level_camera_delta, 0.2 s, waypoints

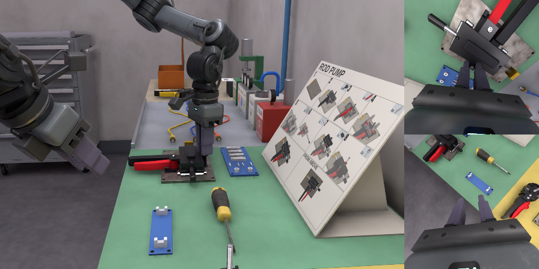R -172 218 542, 37 77 52, 82 0 -58, 32. L 6 333 918, 0 100 0, -46 0 89, 15. Base. Camera 388, 0 31 95, 100 0 0

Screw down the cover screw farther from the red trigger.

R500500500 L500500500 B500500500
